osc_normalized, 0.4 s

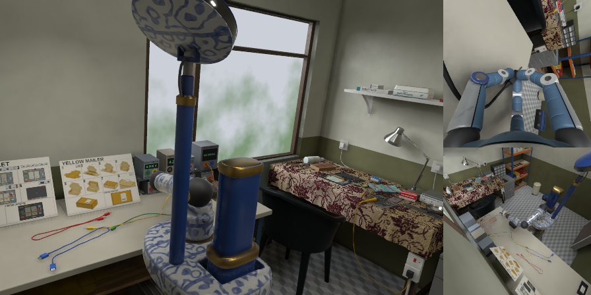R 335 -537 22, -24 -85 -47, -90 1 44, 8, tips 0 -14 145, 7 4 143, -12 7 145. Base. Camera -876 666 818, 75 -61 -26, -61 -79 9

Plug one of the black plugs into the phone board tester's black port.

[0.001, 0.000, 0.088, 0.000, 0.000, 0.000, 1.00, 0.000, 0.000, 0.000, 0.000, 0.000, 0.000, 0.000, 0.000, 0.000, 0.000, 0.000, 0.000]
